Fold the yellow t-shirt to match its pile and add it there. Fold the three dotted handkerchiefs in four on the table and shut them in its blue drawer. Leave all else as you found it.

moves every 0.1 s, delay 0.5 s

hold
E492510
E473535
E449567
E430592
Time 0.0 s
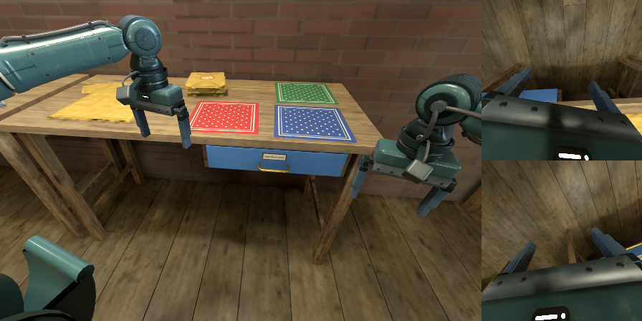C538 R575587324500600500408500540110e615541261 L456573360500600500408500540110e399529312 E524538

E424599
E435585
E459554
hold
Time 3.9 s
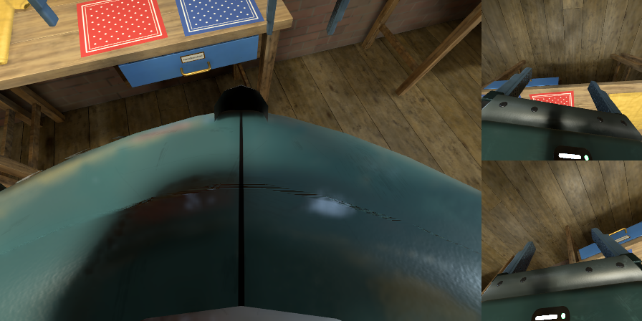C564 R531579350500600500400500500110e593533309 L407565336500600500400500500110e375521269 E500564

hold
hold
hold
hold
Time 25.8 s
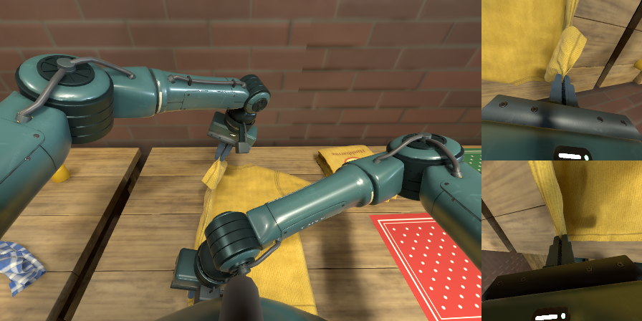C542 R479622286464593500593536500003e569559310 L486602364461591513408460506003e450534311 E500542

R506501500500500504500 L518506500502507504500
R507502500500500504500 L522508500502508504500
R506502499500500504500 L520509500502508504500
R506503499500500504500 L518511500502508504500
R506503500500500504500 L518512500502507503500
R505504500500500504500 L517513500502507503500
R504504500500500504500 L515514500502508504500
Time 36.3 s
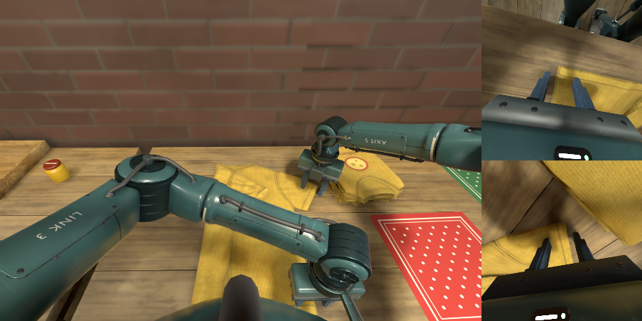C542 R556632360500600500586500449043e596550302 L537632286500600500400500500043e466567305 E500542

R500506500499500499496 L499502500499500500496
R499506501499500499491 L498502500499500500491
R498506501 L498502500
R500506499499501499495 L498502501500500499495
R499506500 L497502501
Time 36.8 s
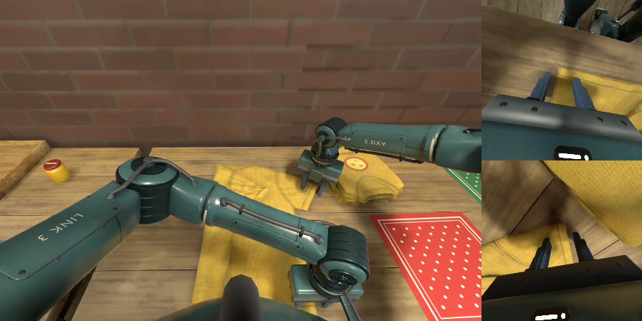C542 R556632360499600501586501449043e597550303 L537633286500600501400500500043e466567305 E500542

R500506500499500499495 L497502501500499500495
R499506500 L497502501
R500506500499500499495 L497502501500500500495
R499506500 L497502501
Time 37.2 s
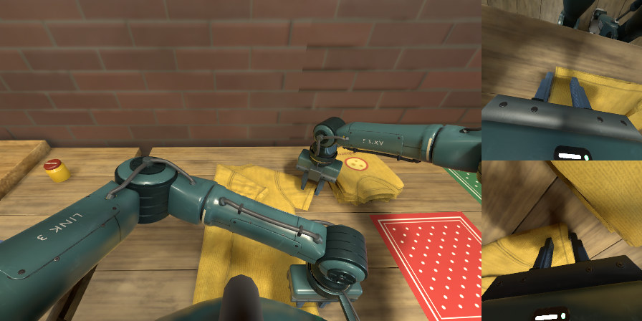C542 R555632361499600501586501449029e595551303 L536633286500600500400500500029e465567306 E500542

R499506500499500499495 L497502501500500500495
R499506501 L497502501
R499506500499500499496 L497502501500500500496
R499506500 L497502501
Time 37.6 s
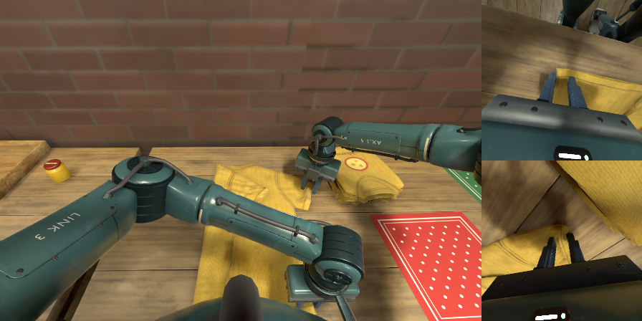C542 R554632362499600501586501449019e595551304 L535633286500600500400500499019e464567306 E500542

R499506500499500500497 L497502501500500500497
R498506501 L497502501
R499506500499501499495 L497502501500500500495
R499506500 L496502501
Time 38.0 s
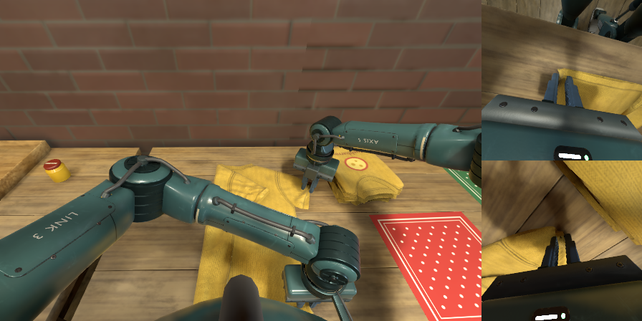C542 R553632362500600501586501449010e593551304 L534633286500600500400500499010e463567306 E500542

R499506500
R499506500 L498502501
R499506500
hold
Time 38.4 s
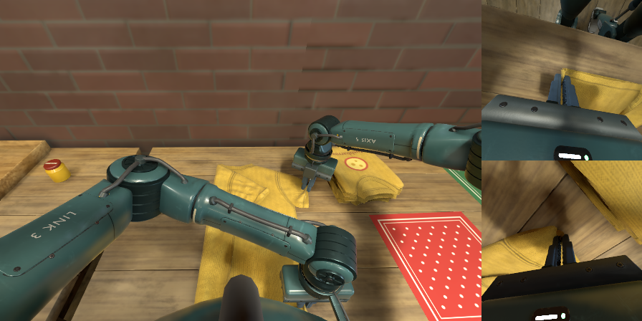C542 R552632363500600501586500449004e592551305 L533633286500600501400500499003e462567307 E500542

hold
hold
R499493499500496498500 L499496501499500499500
R498481499501493496500 L499491501499500497500
R497476500501493495500 L498489500500500495500e491493504
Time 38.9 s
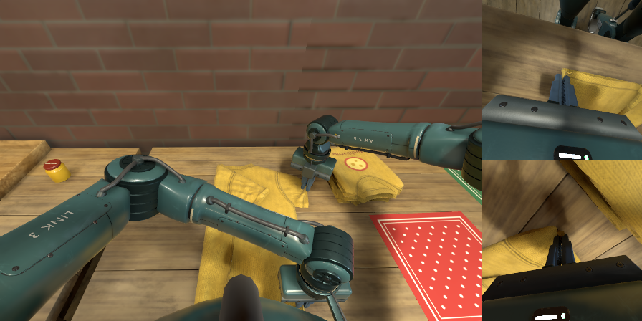C542 R552632363500600500586500448004e592551305 L533633286501600501400501500003e461567307 E500542

R495478500501493495500 L497490499501500495500
R492480501501492495500 L497492500500500496500
R490481501500492495500 L496492500499500496500
R489482500500492495500 L495492500500500496500
R487483500501492495500 L494493500500500495500
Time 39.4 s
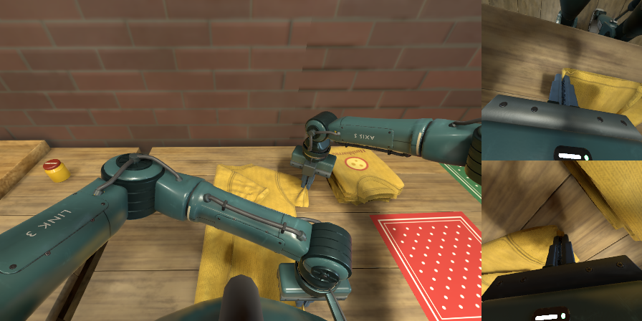C542 R551626362504600501589497454004e592547305 L532630286504600500400504500003e458566307 E500542

R486484500501492495500 L494494500500500495500
R484484500501492495500 L494494500500500496500
R483486500501493496500 L493494500500500496500
R481487500501493496500 L492494500500500495500
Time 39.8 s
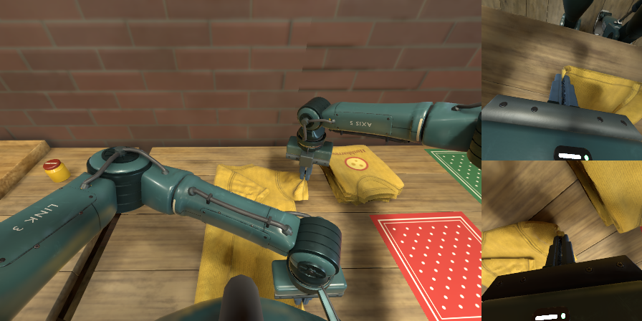C542 R548618362512599503593490465004e588542307 L531626285510599500401510500003e453564309 E500542

R480488501501492495500 L491495500500500495500
R480490501501492495500 L491496500500500496500
R479492500501493495500 L491496500500500496500
R478493500501493495500 L491497499500500496500
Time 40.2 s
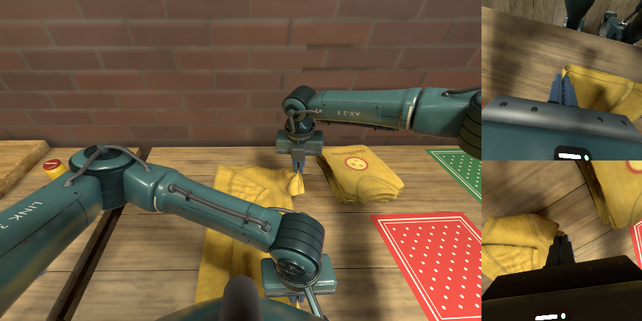C542 R540610362519598507596483477004e583538308 L527623286518598500402518500003e447564309 E500542

R478495500501492495500 L490498500500500495500
R478497500501492495500 L490498500499500495500
R477498501501493496500 L490499500499500496500
R477500501501493496500 L491500500500500496500
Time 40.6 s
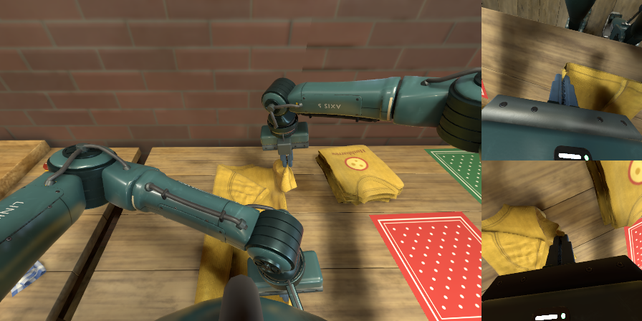C542 R531605362525596511596476487004e574535310 L523621286525597501403525500003e439564309 E500542

R478502500501492495500 L491500500500500495500
R478503500501492495500 L490501500500500495500
R478505500501492495500 L491502500500500496500
R479507500501492495500 L491502500500500496500
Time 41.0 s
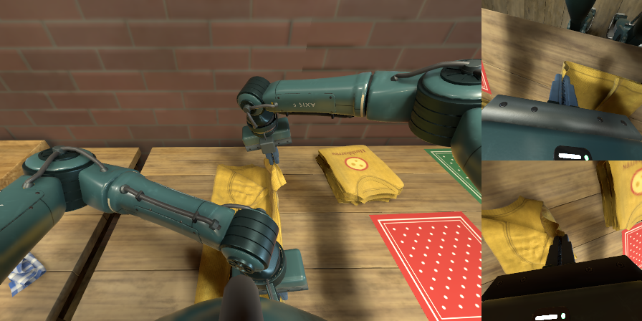C542 R522603362530594515595470497004e564534312 L520620286530595500405530499003e430565308 E500542

R481508500501492495500 L491503500500500495500e481500493
R482510500501493496500 L492504499500500495500
R482511500501493496500 L493504500500500496500
R483512500501492495500 L493504500500500496500
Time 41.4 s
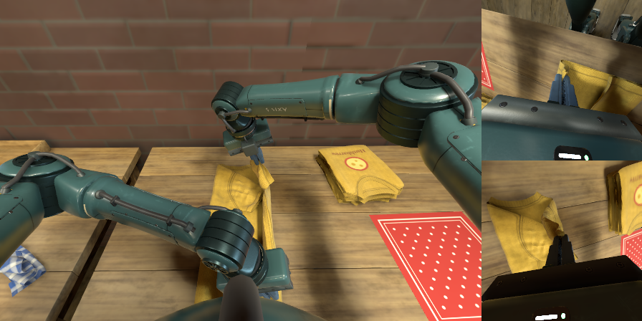C542 R511605362536591521592462509004e553536312 L515621286538593500407538499003e422566305 E500542

R485514500501492495500 L493505500500500495500
R487515501501492495500 L494506500500500495500
R489516500501492495500 L496507500500500496500
R490517500501492495500 L496507499500500496500
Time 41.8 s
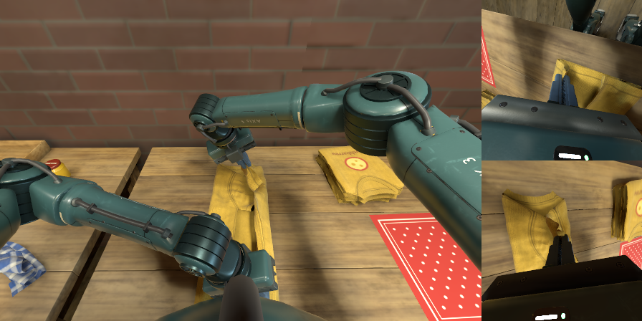C542 R503609362540588527588455518004e542540310 L511622285544590500410544500003e414567302 E500542

R492518500501493496500 L496507500500500495500
R493519500501492496500e491518496 L497507500500500495500
R496520500501492495500e495520495 L499508501500500496500
R498518500501493495500e496519495 L500507500500500496500
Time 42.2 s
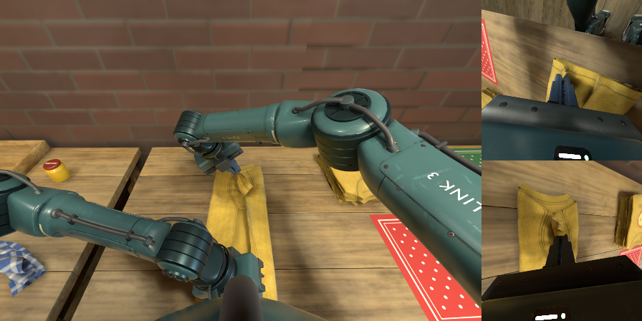C542 R497615363543585532582449527004e534545308 L509624286549587500413549500003e408569298 E500542

R499511500 L499504500
L499502500
R500500500500499500500
hold
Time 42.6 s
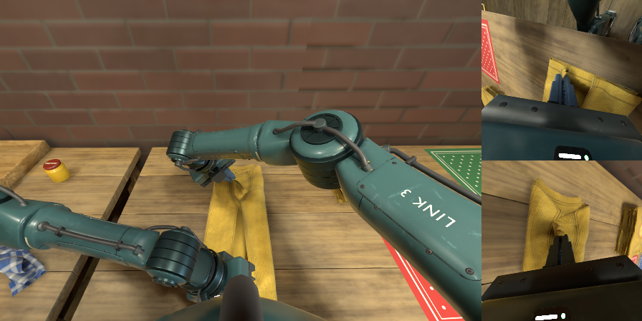C542 R494624363545580539573442536004e530553306 L507628286555583500417555500003e403572293 E500542

R500500500
R500500500500500500510 L500499500500500500510
R500500500500500500505 L500499500500500500506
R500499500500500500508 L501499500500500499508
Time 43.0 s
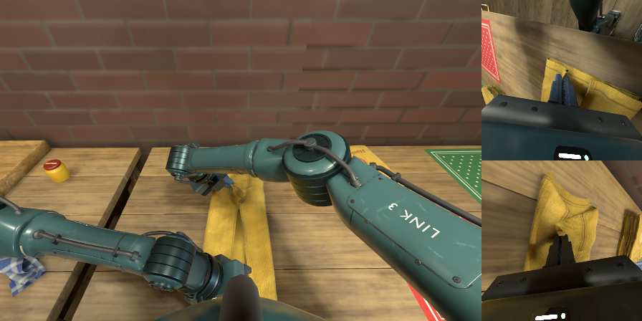C542 R493627363545579541570440538004e529556305 L507630285557582500418557500003e402573292 E500542

L501499500
R500499500 L500499500
hold
hold
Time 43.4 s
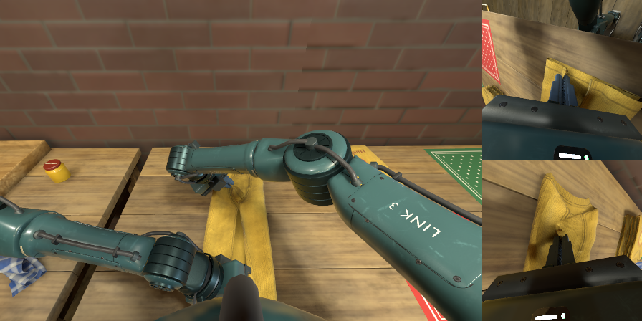C542 R493627363545579541570440538012e529556305 L507629285557582500418557500012e402573292 E500542

hold
hold
hold
hold
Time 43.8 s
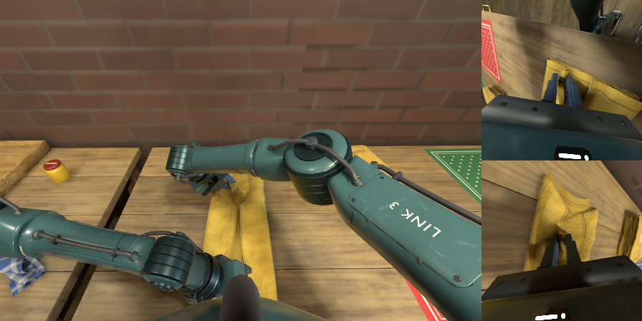C542 R493627363545579541570440538016e529555305 L507629285558582500418558500016e402573292 E500542

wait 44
R498500499 L498500500
R496500497 L496500500
R493500495 L494500500
R491500493 L492499500
R490499492 L491499500
R490499491 L490500500
R491500492 L491500500
R493499492500501500503 L492499501500500501504
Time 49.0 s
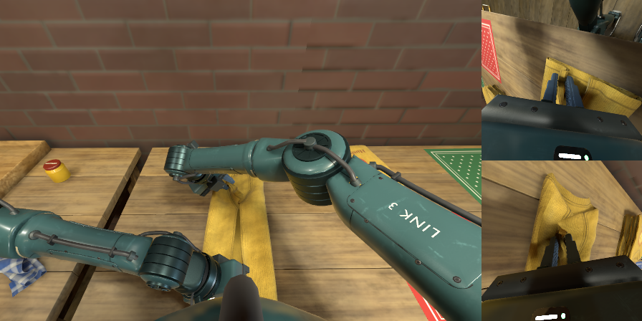C542 R492627361545579541570440538016e528556305 L506629285558582500418558500016e400572291 E500542

R495496492499502502500 L493496501500500504500
R496493493499503505506 L493494501500500507509
R497489493500503507500 L494490502500500508500
R497485493500503507503 L495487504500500509514
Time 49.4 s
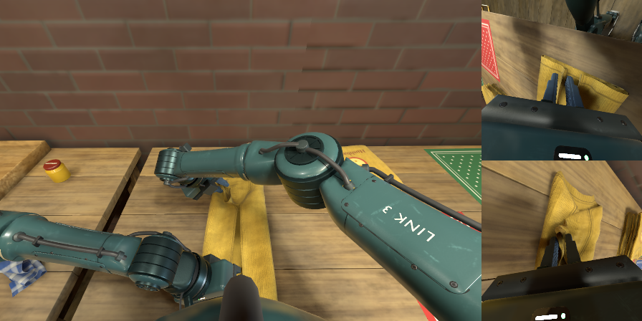C542 R487626358545579541570440538016e525556303 L501629285558582500418558500016e396570289 E500542

R498484494499503506500 L496486505500500509500e511482516
R500484496499504506503 L497487505499500508515e513482515
R502484497498505507500 L499489506498500509500e514485515
R506485498496505509503 L500490507497501511508e519487516
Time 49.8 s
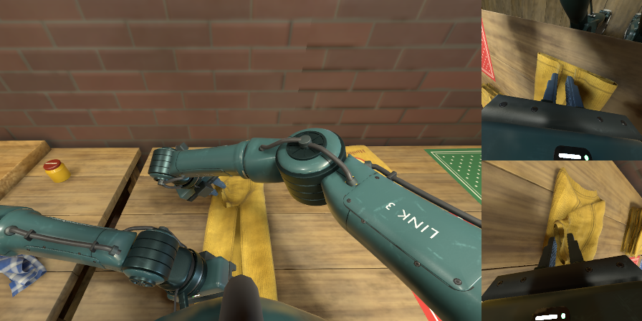C542 R485623354541582539575445536022e528553305 L498626286550586500414550500016e397567291 E500542

R511485499496506509500 L501490509497501511500
R516485499496506509503 L501491510497501511508
R520484498496506509500 L500492511497501511500
R525483498496506510503 L501492512496501511508
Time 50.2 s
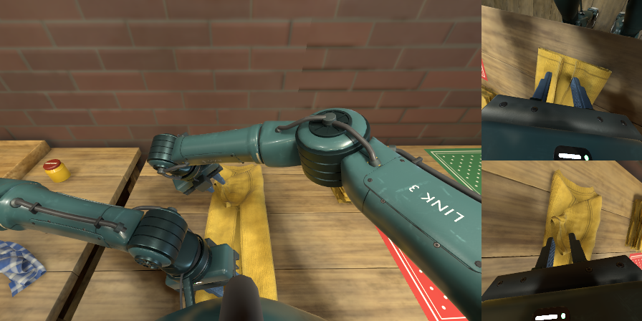C542 R486615352534588535584455532031e534547308 L497619289536593499407536499042e402559297 E500542

R529483499496506510500 L502492513496501511500
R532483500496506509503 L502492515497501511507
R535483500496506509500 L502492516497500511500
R535483500496506508500 L503493515497500510500
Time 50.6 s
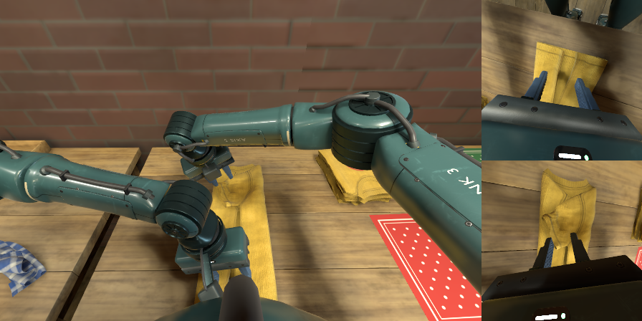C542 R492609351525593528591468527034e548543312 L497616293522597494402522499054e411554304 E500542

R522490500497504505500 L502496509
R507497500
L499500500500500500500
hold
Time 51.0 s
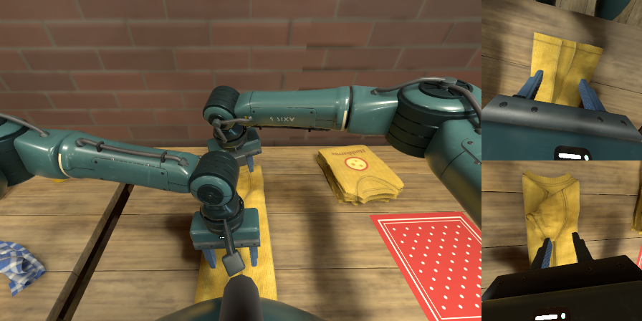C542 R506601351512597521597484520040e568539312 L498612299505599488400505499069e421549308 E500542

R501501500500501500503 L501502501500500500505
R506501502499507503500 L500507504
R512500505497513506500 L500513507501500500508
R514500507497516507500 L500515509502500500500
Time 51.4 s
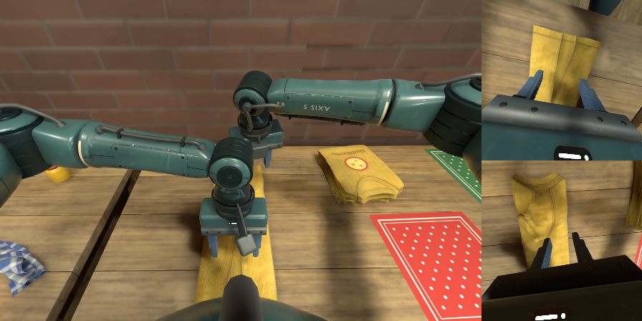C542 R512598351509598518598489516040e576539310 L499611301500599486400500499069e424548309 E500542

R513500507497517507504 L500515508502500500505
R512500506497517507500 L500514507502500500500
R511500505497516507503 L500514506502500500505
R509501504496516507500 L500513506502500500500e501503500
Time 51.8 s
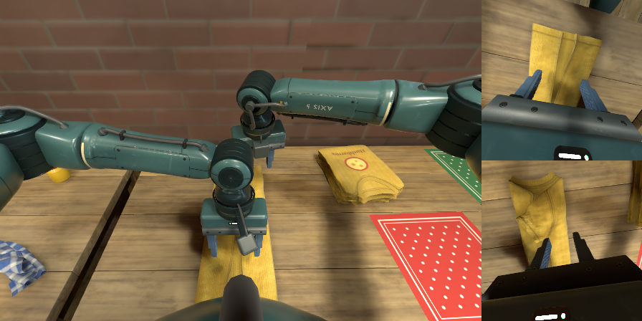C542 R515598353505599514600495503043e578540310 L499615303500599487400500499080e424549309 E500542

R507500505496516506500 L500512505e501503500
R506501505496516505500 L500511504501500500500e502503500
R506502504496516504500 L500511502
R505503504496516504500 L500511502
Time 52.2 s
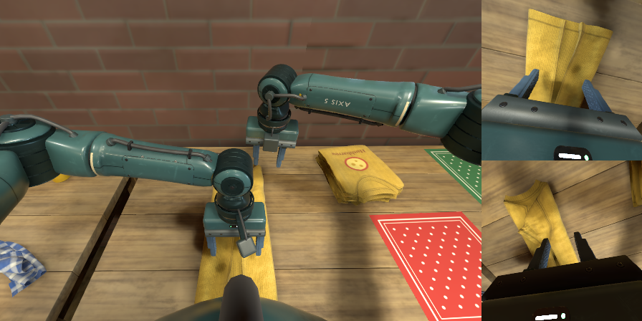C542 R520598355497600509597505478050e584542308 L498621306500599490400500499090e425552309 E500542

R504504504496516503503 L500511502
R503505504495516503500 L500510502
R502505503495516503500 L500508501
R501504503497516503500 L500506500
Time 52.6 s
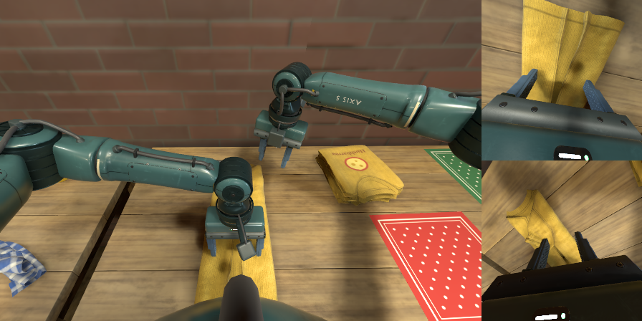C542 R523599357491600505590510457050e586544307 L498626308500600491400500499090e425554309 E500542

R500503503498516503500 L500505500
R500502503497516502500 L500504500
R500502502498514502500 L500503500
R500502501499508501500 L500502500
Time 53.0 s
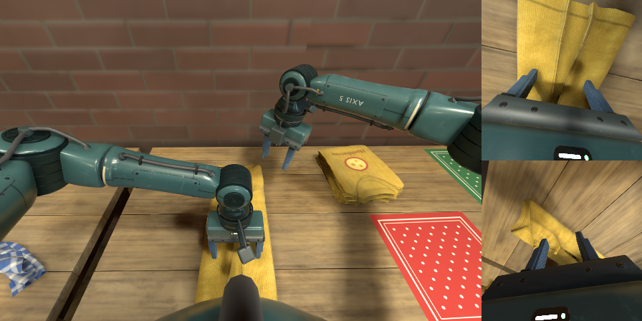C542 R524601359486599500573510433053e586546307 L498630309500600491400500499090e426557309 E500542

hold
R499500500
R499500500500500500500
hold
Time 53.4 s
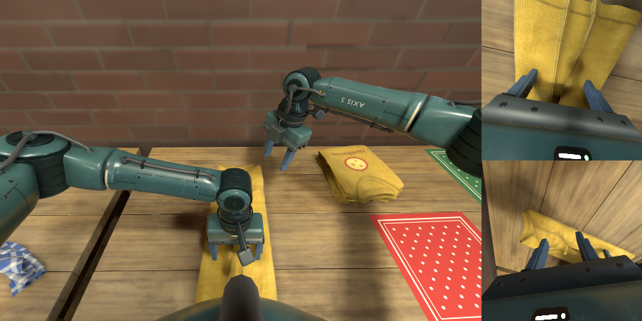C542 R524602360483599500557510419053e587547307 L498632309500600491400500499090e426558309 E500542

hold
L500502500
L500503500
L500503496
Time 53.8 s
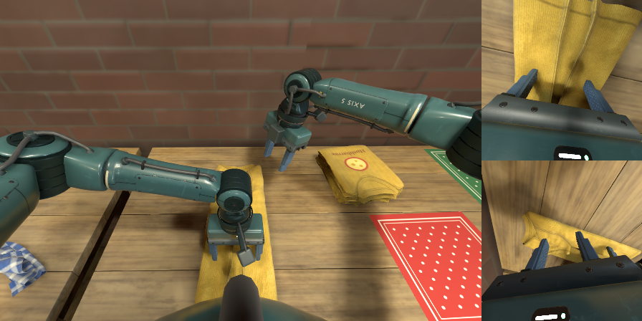C542 R524602360483599500555510417053e587547307 L498632309500600491400500499090e426558309 E500542

L500502493
L500502491
L500502490
L500502490
L499502490
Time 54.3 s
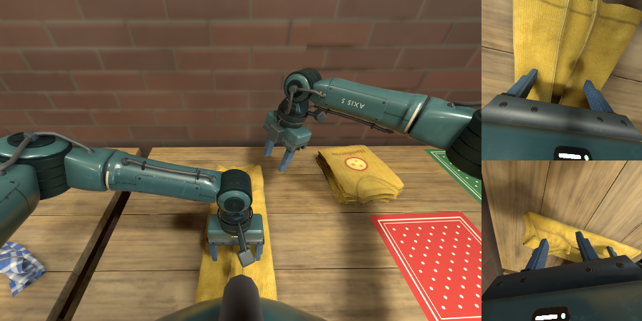C542 R524602360483599500555510417053e587547307 L498632309500600491400500499090e426558309 E500542

L499502490
L500502491
L500502494
hold
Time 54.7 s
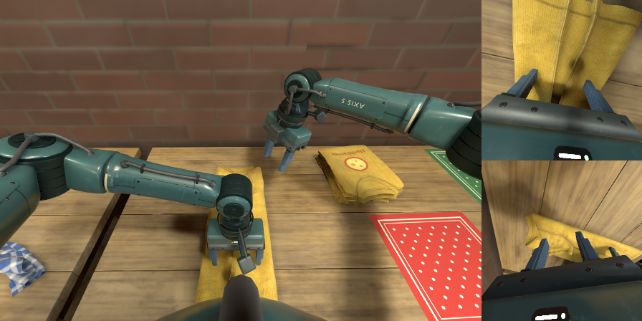C542 R524602360483599500555510417053e587547307 L499632305500600492400500499090e426558308 E500542

hold
L499502493
L499502488
L500502486
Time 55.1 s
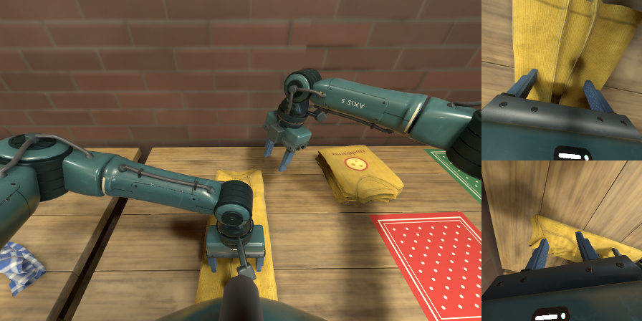C542 R524602360483599500555510417053e587547307 L499632302500600492400500499090e426559308 E500542

L500502486
L500502485e501499501
L499502485
L499502486
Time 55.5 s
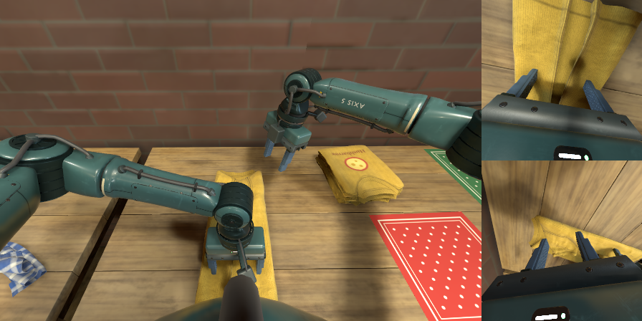C542 R524602360483599500555510417053e587547307 L499632299500600492400500499090e426559308 E500542

L500502486
L500502485
L500502485
L500502486
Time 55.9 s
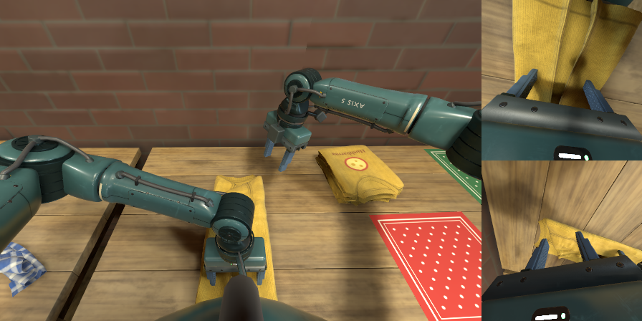C542 R524602360483599500555510417053e587547307 L499632293500600492400500499090e427559308 E500542

L500502487
L499502491
hold
hold
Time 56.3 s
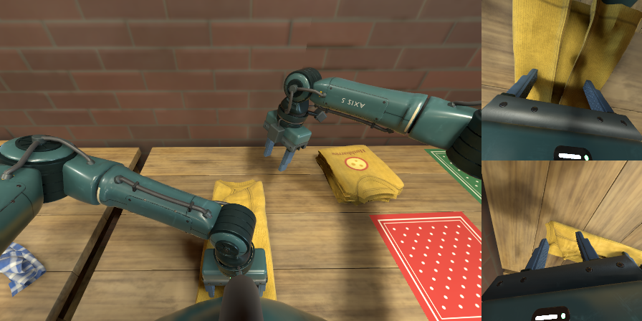C542 R524602360483599500555510417053e587547307 L499632288500600492400500499090e427560308 E500542

hold
hold
R499501500500502500500 L500495499
R499502500499505500500 L500488499
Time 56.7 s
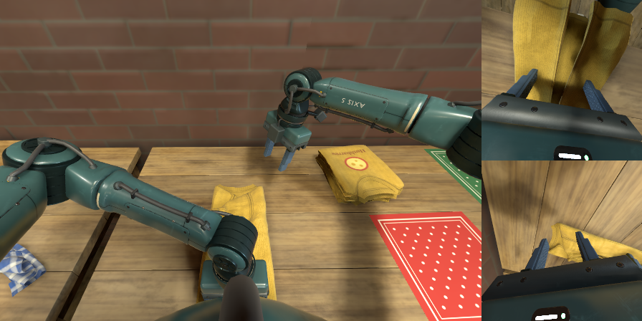C542 R524602360483599500555510417053e587547307 L499632285500600492400500499090e428561308 E500542

R499503500499506500500 L500485501
R498503500499505500500 L499485503500501500497
R498503500499505500500 L498485504500507499500
R498504500499505500500 L496484507501513498493
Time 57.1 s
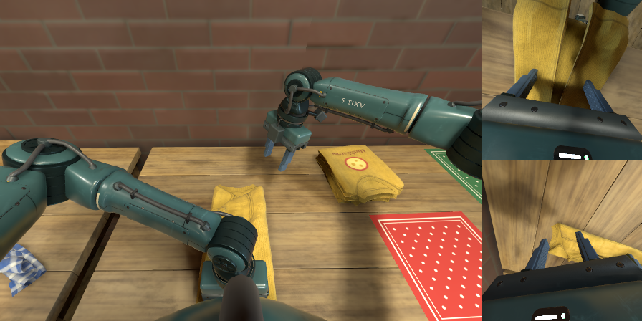C542 R524602360483599500554510417053e587547307 L499631284500600492400500499090e428560308 E500542

R498504500499505500500 L493483511502515497500
R498503500499506500500 L490483516501516497497
R498503500499505499500 L488484520501516497500
R498504500499505499500 L486484522501515498497e480482495
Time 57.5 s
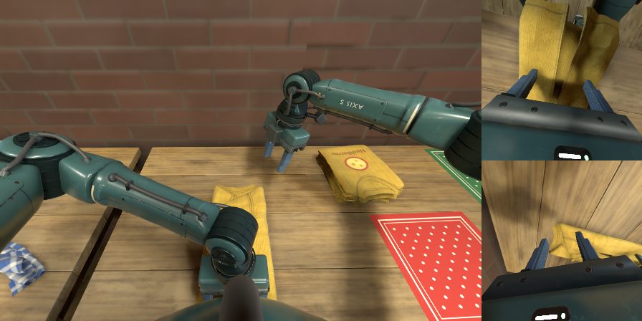C542 R523603360483599500548509413053e586547307 L498625285500600491400500501087e427556309 E500542

R498504500499505500500 L486484525502515498500
R498504500500505500500 L486486527502516497496
R497504500500505500500 L486488528501516497500
R497504500499505499500 L487490528501516498497
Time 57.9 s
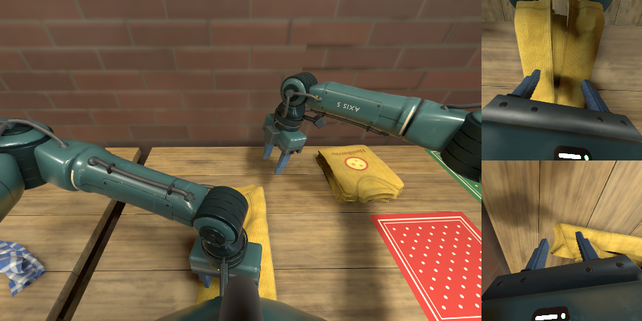C542 R522605360483599500540507409053e585548308 L494617292503600493404505528080e419550308 E500542

R498504500499505499500 L490493528502516498500
R498504500499505500500 L493496527502516498500
R498504500499505500500 L496498527502515498500
R498505500499505500500 L497500526503515498496
